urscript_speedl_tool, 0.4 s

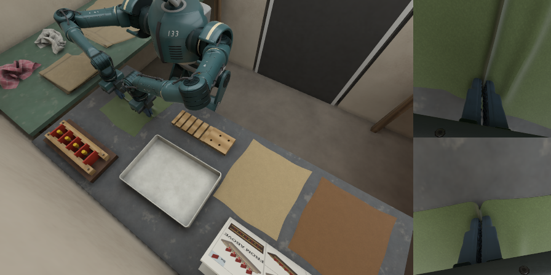R -460 763 684, 0 100 0, 58 0 82, 3. L -302 763 569, 0 100 0, 58 0 82, 5. Base. Camera 1576, -3 87 49, 100 4 0

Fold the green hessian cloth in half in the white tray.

speedl(in_tool([-0.002, -0.001, -0.015, 0.00, 0.00, 0.00]), a=5) # right
rq_move(242) # right
speedl(in_tool([0.000, 0.000, -0.017, 0.00, 0.00, 0.00]), a=5) # left
rq_move(240) # left
set_base([0.000, 0.000, 0.000])
